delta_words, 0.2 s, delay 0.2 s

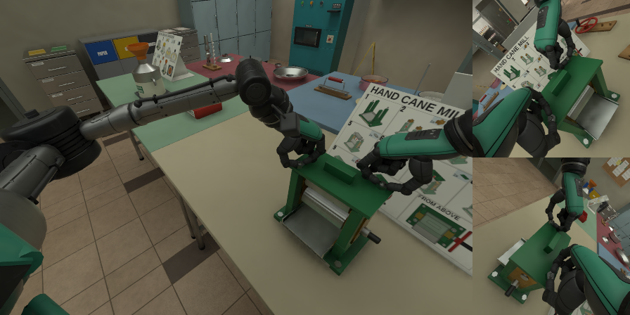R 266 314 274, 1 100 -1, -70 1 71, 4, tips 18 34 107, 18 61 108, 7 44 64, -9 40 58, -21 40 52. L 122 313 342, -1 100 0, -96 -1 -26, 4, tips 18 -34 106, 18 -61 109, 6 -44 66, -10 -40 58, -21 -39 53. Base. Head 26 33. Camera 1306, -3 64 77, 100 5 0

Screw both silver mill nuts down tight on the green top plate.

R right 2 near 4 cw 49 close 4t503526481i506473480m500501498r499501499l500502498 L right 3 down 1 near 1 cw 49 close 4t503474481i506528479m500499497r499499499l500499499 B500500500
